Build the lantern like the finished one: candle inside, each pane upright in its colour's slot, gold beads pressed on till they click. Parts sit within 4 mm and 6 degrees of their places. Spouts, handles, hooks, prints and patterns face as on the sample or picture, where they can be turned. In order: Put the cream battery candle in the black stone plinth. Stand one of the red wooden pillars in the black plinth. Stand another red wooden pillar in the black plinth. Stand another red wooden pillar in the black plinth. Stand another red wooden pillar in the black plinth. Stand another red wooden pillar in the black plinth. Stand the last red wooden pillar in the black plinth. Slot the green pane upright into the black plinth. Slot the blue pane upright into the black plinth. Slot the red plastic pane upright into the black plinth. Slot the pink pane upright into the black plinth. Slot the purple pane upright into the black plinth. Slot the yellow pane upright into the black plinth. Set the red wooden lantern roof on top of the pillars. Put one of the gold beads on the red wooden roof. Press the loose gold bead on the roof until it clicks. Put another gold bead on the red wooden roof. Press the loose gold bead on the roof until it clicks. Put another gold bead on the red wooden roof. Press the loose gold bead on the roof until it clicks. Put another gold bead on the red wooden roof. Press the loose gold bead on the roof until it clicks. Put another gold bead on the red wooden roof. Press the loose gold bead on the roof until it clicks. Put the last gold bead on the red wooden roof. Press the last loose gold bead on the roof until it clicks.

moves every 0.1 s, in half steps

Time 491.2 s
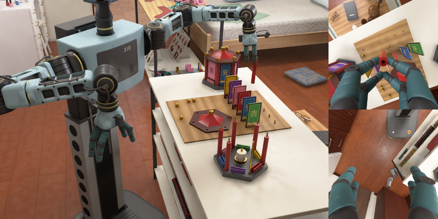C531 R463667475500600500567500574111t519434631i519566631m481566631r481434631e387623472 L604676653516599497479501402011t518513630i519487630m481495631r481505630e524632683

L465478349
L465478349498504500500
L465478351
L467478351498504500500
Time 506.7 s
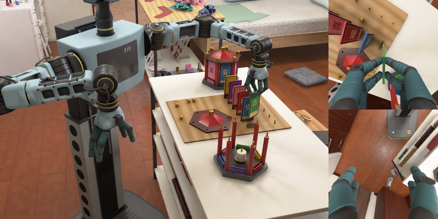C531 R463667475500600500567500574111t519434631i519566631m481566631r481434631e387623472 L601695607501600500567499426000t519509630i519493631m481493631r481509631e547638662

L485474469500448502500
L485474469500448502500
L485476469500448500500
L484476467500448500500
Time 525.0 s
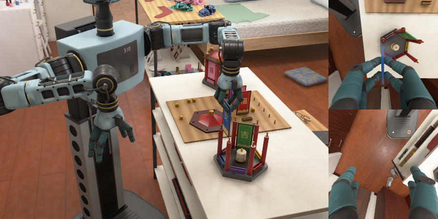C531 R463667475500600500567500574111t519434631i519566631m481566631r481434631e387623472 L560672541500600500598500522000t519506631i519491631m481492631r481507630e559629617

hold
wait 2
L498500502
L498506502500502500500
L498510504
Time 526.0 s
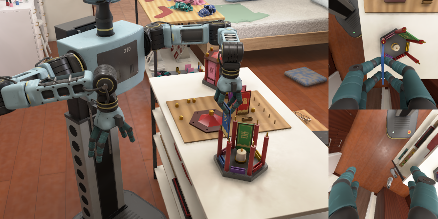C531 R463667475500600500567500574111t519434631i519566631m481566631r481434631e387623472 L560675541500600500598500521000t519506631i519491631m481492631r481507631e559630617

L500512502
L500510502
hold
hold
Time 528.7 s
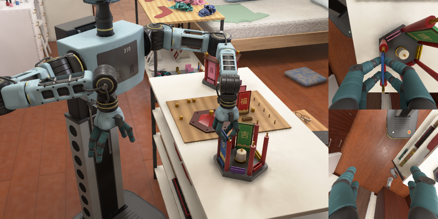C531 R463667475500600500567500574111t519434631i519566631m481566631r481434631e387623472 L560705541500600500598500521000t519506631i519491631m481492631r481507631e559642618

L498514502
L500514502
L500514504
L500514504
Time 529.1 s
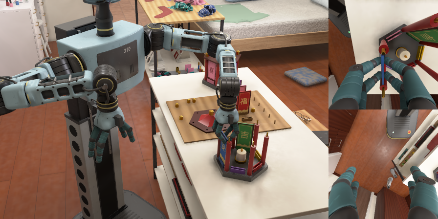C531 R463667475500600500567500574111t519434631i519566631m481566631r481434631e387623472 L560708541500600501598500521000t519506631i519491631m481492631r481507631e559643617

L498514502
L498510502
L498506502
L500498502
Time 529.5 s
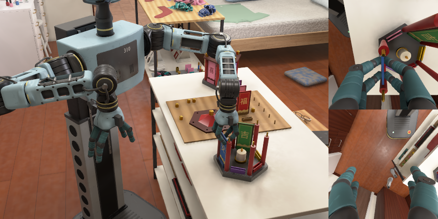C531 R463667475500600500567500574111t519434631i519566631m481566631r481434631e387623472 L560709542500600500598500521000t519506631i519491631m481492631r481507631e559643617

L500498502
hold
hold
hold
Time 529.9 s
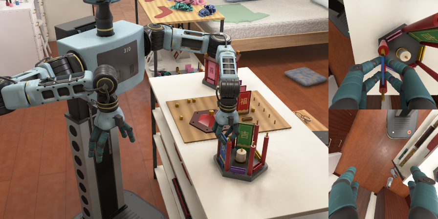C531 R463667475500600500567500574111t519434631i519566631m481566631r481434631e387623472 L560709542500600500598500521000t519506631i519491631m481492631r481507631e559643617

hold
Lt500492497i500514493m500515493r500487494
Lt500499499i500503499m500503499r500498499
Lt500502500i500498500m500498500r500502500
Lt500504500i500496500m500496500r500504500
Lt500507500i500494500m500494500r500506500
Lt500507500i500494500m500494500r500506500
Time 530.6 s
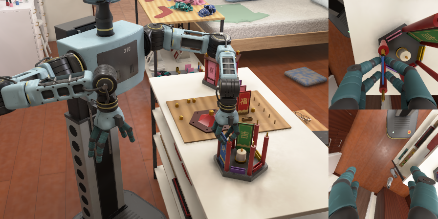C531 R463667475500600500567500574111t519434631i519566631m481566631r481434631e387623472 L560709542500600500598500521007t519511631i519488631m481488631r481511631e559643617

Lt500504500i500498500m500497500r500503500
hold
hold
hold
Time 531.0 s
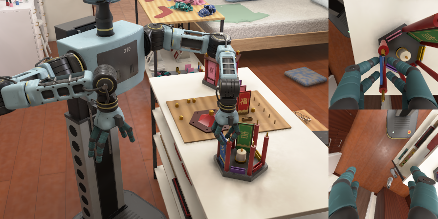C531 R463667475500600500567500574111t519434631i519566631m481566631r481434631e387623472 L560709542500600500598500521014t519515631i519485631m481485632r481515631e559643617

L498490502
L498466502
L500438508500506502500
L505416520500516500500
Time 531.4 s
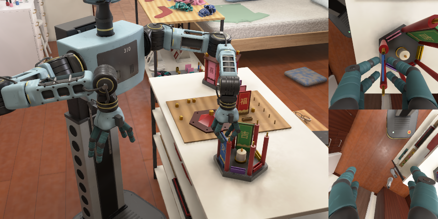C531 R463667475500600500567500574111t519434631i519566631m481566631r481434631e387623472 L560705542500600500598500520013t519515631i519486631m481485632r481515631e559642618

L514408539500530500500
L523418565500540500500
L532436587500548500500
L539452602500550500500
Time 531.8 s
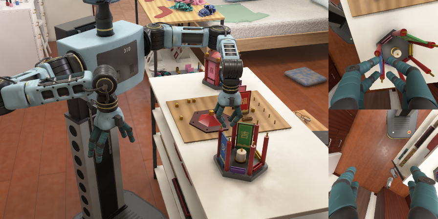C531 R463667475500600500567500574111t519434631i519566631m481566631r481434631e387623472 L563692550500600500600500502013t519515631i519486631m481485632r481515631e559637627

L541466610500552500500
L543474614502552500500
L544482616502552500500
L542488616502552500500
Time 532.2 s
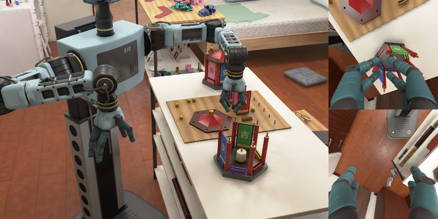C531 R463667475500600500567500574111t519434631i519566631m481566631r481434631e387623472 L570687567500600500596500473013t519515631i519486631m481485632r481514631e556636643

L542492616502552500500
L542496616502554500500
L544500616500554500500
L544506616500552500500
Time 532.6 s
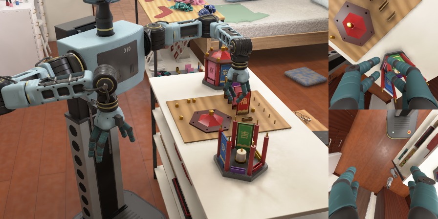C531 R463667475500600500567500574111t519434631i519566631m481566631r481434631e387623472 L576687585500600500585500447013t519515631i519486631m481485632r481514631e550635657

L541510614500552500500
L541516614502552500500
L541520614502554500500
L541524614502554500500
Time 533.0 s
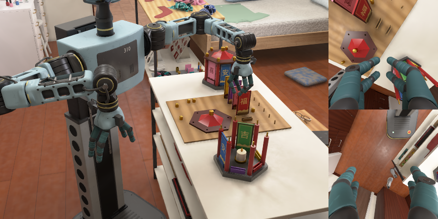C531 R463667475500600500567500574111t519434631i519566631m481566631r481434631e387623472 L583689603500600500566500425013t519515631i519486631m481485632r481514631e542635668

L541528612500552498500
L541530610500552498500
L539534610500552498500
L539538610502554500500e471502527
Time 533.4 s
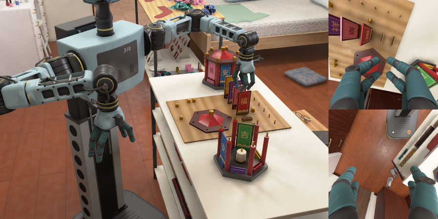C531 R463667475500600500567500574111t519434631i519566631m481566631r481434631e387623472 L590694621500600499542500409013t519515631i519486631m481485632r481514631e536634675

L537540604502548500500e475504521
L534542594500534498500e483504517
L526540577e488502511
L517536553e496500504
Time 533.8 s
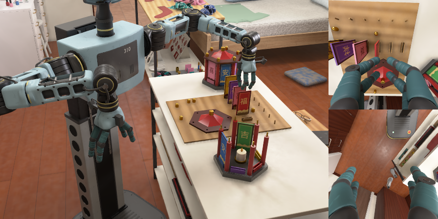C531 R463667475500600500567500574111t519434631i519566631m481566631r481434631e387623472 L596701636500600499522500403013t519515631i519486631m481485632r481514631e532635677

L510528532e500502500
L503518514
L500510506
hold
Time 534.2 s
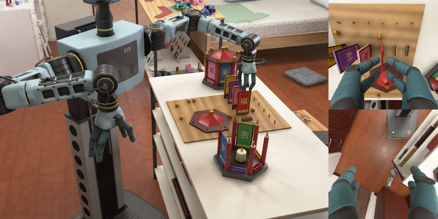C531 R463667475500600500567500574111t519434631i519566631m481566631r481434631e387623472 L597704640500600500521500402013t519515631i519486631m481485632r481514631e532635678

hold
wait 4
L496498498
hold
hold
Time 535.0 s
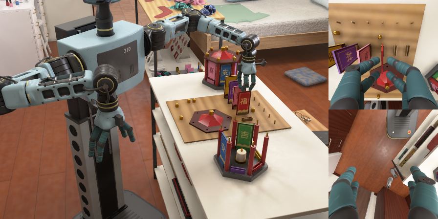C531 R463667475500600500567500574111t519434631i519566631m481566631r481434631e387623472 L597705640500600500521500402013t519515631i519486631m481485632r481514631e532635678

hold
L496516502
L494534504
L494542504
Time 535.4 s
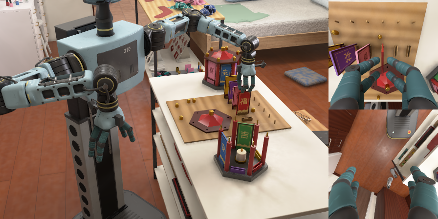C531 R463667475500600500567500574111t519434631i519566631m481566631r481434631e387623472 L597708640500600500521500402013t519515631i519486631m481485632r481514631e532635678

L496538504
L498526502500498500500
L498518500
hold
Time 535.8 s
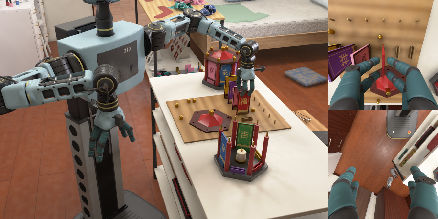C531 R463667475500600500567500574111t519434631i519566631m481566631r481434631e387623472 L597712641500600500522500402013t519515631i519486631m481485632r481514631e533635677

hold
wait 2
L498500500t500494500i500505500m500506500r500495500
L498502500
Lt500494500i500505500m500506500
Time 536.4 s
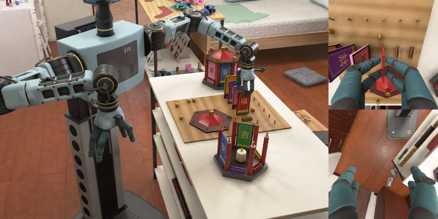C531 R463667475500600500567500574111t519434631i519566631m481566631r481434631e387623472 L597713641500600500522500403007t519511632i519488631m481489632r481512631e533635677

Lt500494499i500505500m500506499r500495500
Lt500498499i500505500m500506499r500495500
Li500501500m500502499r500499500
Lt500493497i500509496m500510496r500492496
Lt500487494i500517491m500518491r500484491
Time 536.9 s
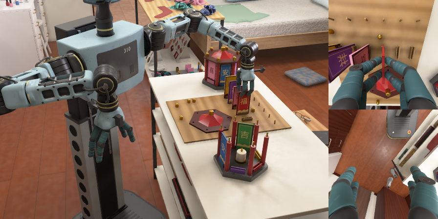C531 R463667475500600500567500574111t519434631i519566631m481566631r481434631e387623472 L597713641500600500522500403001t519508631i519491631m481492631r481509631e533635677

Lt500484492i500522487m500523487r500478487
Lr500479488
hold
L498494500
L498472500
L498444498
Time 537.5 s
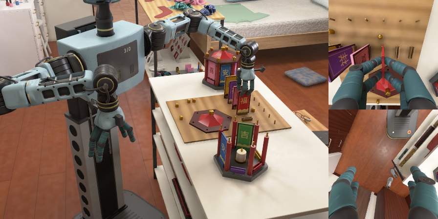C531 R463667475500600500567500574111t519434631i519566631m481566631r481434631e387623472 L597711641500600500522500403000t519507631i519492631m481493631r481508630e533635677

L497412482500496500500
L494390462500490500500
L493382436500486500500
L492384414500484500500
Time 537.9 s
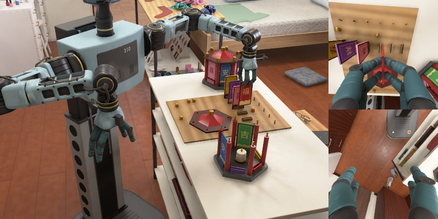C531 R463667475500600500567500574111t519434631i519566631m481566631r481434631e387623472 L597695634500600500527499404000t519507631i519492631m481493631r481508630e532634677

L491390398500482500500
L491394390500482500500
L491400386500482502500
L490402382500482502500
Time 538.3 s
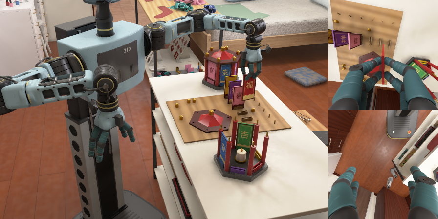C531 R463667475500600500567500574111t519434631i519566631m481566631r481434631e387623472 L596679617500600500537500407000t519507631i519492631m481493631r481508630e539634671

L490406378500480502500e564490419
L488410374500480500500e562482411
L488418372500480500500e558476405
L488424368500482500500e553474397
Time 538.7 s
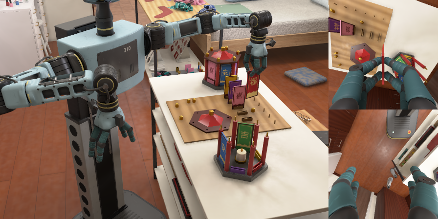C531 R463667475500600500567500574111t519434631i519566631m481566631r481434631e387622472 L595665597500600500547500411000t519507631i519492631m481493631r481508630e550632658

L488432364500482500500e547472390
L487440360500482498500
L487452356500482498500
L487464354500482498500e522466371
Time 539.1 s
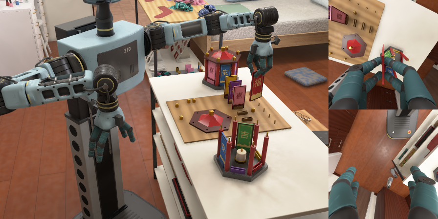C531 R463667475500600500567500574111t519434631i519566631m481566631r481434631e387623472 L593656575500600501555501417000t519507631i519492631m481493631r481508630e557627640

L487478352498482500500e512462369
L489488350498480498500
L489502350498480498500
L489516352498482498500
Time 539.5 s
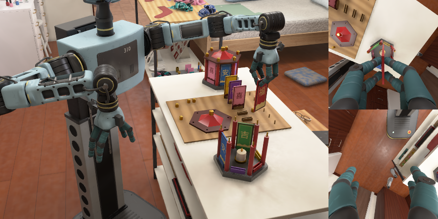C531 R463667475500600500567500574111t519434631i519566631m481566631r481434631e387623472 L592654554499600500563501422000t519507631i519492631m481493631r481508630e558622618

L490542364498486498500
L490566382
L492582418t500487494i500522488
L496586456498498498500
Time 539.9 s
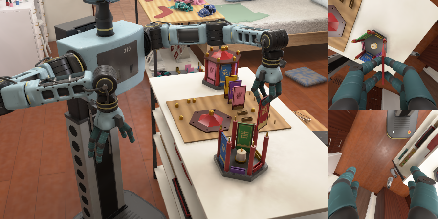C531 R463667474500600500567500574111t519434631i519566631m481566631r481434631e387623472 L591664533500600500567501426000t519507631i519492631m481493631r481508630e554624599

L499572484
L500552498
L500532504
L500518504
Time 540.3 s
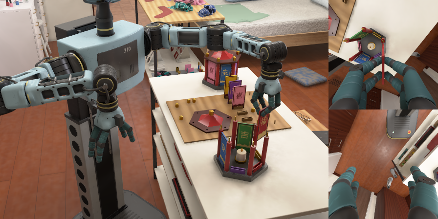C531 R463667475500600500567500574111t519434631i519566631m481566631r481434631e387623472 L591672531500600500568500426000t519507631i519492631m481493631r481508630e555628599

hold
L498504502
hold
hold
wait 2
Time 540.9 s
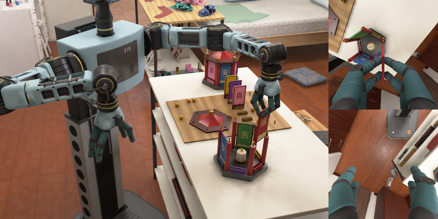C531 R463667475500600500567500574111t519434631i519566631m481566631r481434631e387623472 L591673531500600500568500426000t519507631i519492631m481493631r481508630e555628599

hold
L500500506
hold
hold
L498498504
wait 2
L498500502
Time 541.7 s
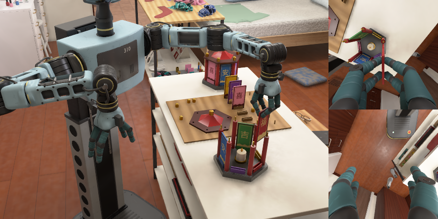C531 R463667475500600500567500574111t519434631i519566631m481566631r481434631e387623472 L591673532500600500568500426000t519507631i519492631m481493631r481508630e555628599

L500504502500500502500
L500506502
L500508502
L498510502
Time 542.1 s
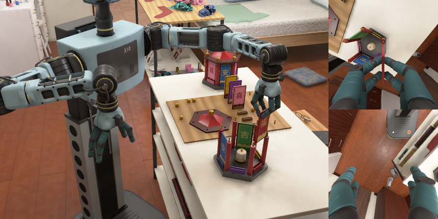C531 R463667475500600500567500574111t519434631i519566631m481566631r481434631e387623472 L591674532499600500568500426000t519507631i519492631m481493631r481508630e555629599

L498510502
L498510504
L498510504
L498508504
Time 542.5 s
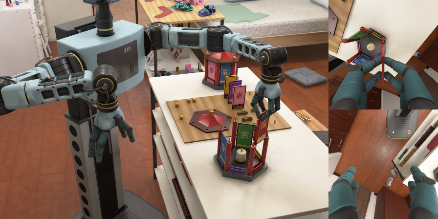C531 R463667475500600500567500574111t519434631i519566631m481566631r481434631e387623472 L591676532499600500568500426000t519507631i519492631m481493631r481508630e555630599

hold
L498502502
hold
hold
hold
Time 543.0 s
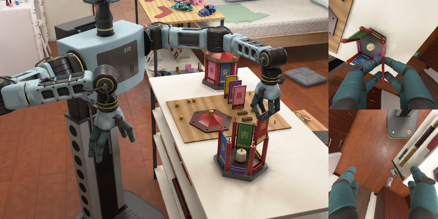C531 R463667475500600500567500574111t519434631i519566631m481566631r481434631e387623472 L591677532499600500568500426000t519507631i519492631m481493631r481508630e555630599

L498520504
L498544504
L500576504
L500596502
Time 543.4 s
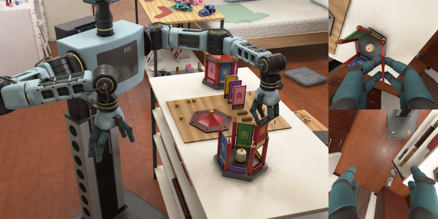C531 R463667475500600500567500574111t519434631i519566631m481566631r481434631e387623472 L591684532499600500568501426000t519507631i519492631m481493631r481508630e555633600

L498604502
L498598502
L498578504
L498558504
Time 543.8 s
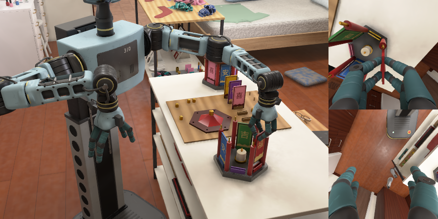C531 R463667475500600500567500574111t519434631i519566631m481566631r481434631e387623472 L591699532499600500568501426000t519507631i519492631m481493631r481508630e555639599

L498538504
L498524502
hold
L498504502
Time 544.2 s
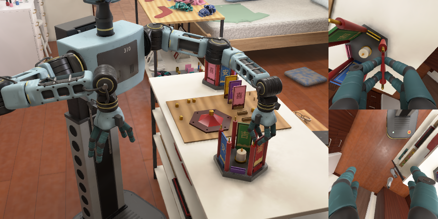C531 R463667475500600500567500574111t519434631i519566631m481566631r481434631e387623472 L591703532499600500568500426000t519507631i519492631m481493631r481508630e555642599

hold
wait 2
L498500502
L498504502
L498508502
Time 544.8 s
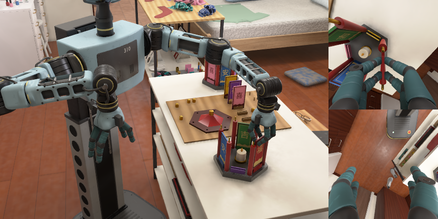C531 R463667475500600500567500574111t519434631i519566631m481566631r481434631e387623472 L591704532499600500568500426000t519507631i519492631m481493631r481508630e555642599

L498510502
L498512502
L498514502t500488495i500522487r500479488
L498514504
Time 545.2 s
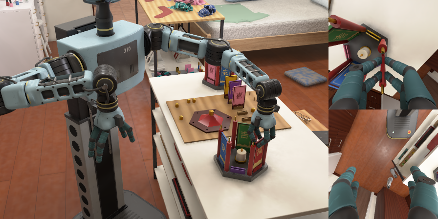C531 R463667475500600500567500574111t519434631i519566631m481566631r481434631e387623472 L591706531499600500568500426000t519508631i519492631m481493631r481508630e555643599

L498514504
L498514504
L498514502
L498514502
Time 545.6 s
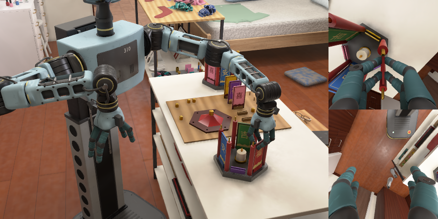C531 R463667475500600500567500574111t519434631i519566631m481566631r481434631e387623472 L591709532499600500568500426000t519508631i519492631m481493631r481508630e555644599

L498510502
hold
hold
Lt500491497i500515493m500515493r500486493
Lt500498499i500504498m500504498r500497498
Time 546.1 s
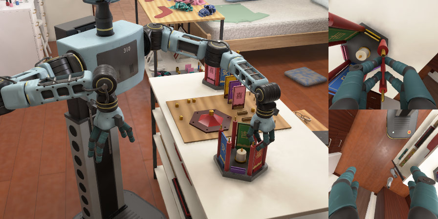C531 R463667475500600500567500574111t519434631i519566631m481566631r481434631e387623472 L591709532499600500568500426000t519508631i519492631m481492631r481509631e554644598

Lt500502500i500498500m500498500r500502500
Lt500504500i500496500m500496500r500503500
Lt500506500i500495500m500494500r500505500
Lt500506500i500494500m500494500r500506500
Lt500503500i500497500m500496500r500503500
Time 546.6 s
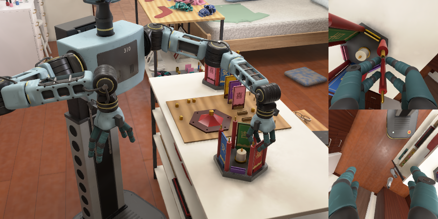C531 R463667475500600500567500574111t519434631i519566631m481566631r481434631e387623472 L591710532499600500568500426010t519514631i519487631m481487631r481513631e554644598

hold
hold
hold
L500492502
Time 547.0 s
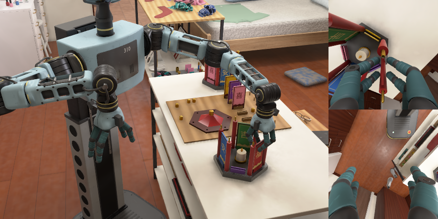C531 R463667475500600500567500574111t519434631i519566631m481566631r481434631e387623472 L591710532499600500568500426013t519515631i519486631m481485631r481514631e554644599

L500470502
L498444508500502500500
L499414522500506500500
L500400544500510500500
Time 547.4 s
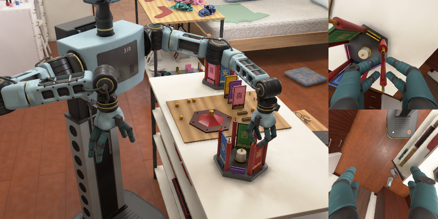C531 R463667475500600500567500574111t519434631i519566631m481566631r481434631e387623472 L591703532499600500567500426013t519515631i519486631m481485631r481514631e555641600

L500408578500512500500
L501426608500516500500
L502448632500516500500
L503464644500518502500
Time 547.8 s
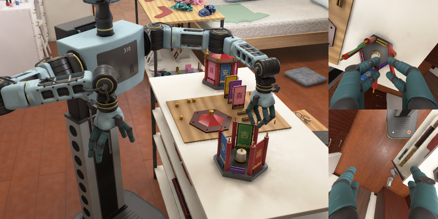C531 R463667475500600500567500574111t519434631i519566631m481566631r481434631e387623472 L591690546500600499561499421013t519515631i519486631m481485631r481514631e559636617

L503474648500518502500
L503482648502518502500
L503488648502518502500
L503494648502518502500
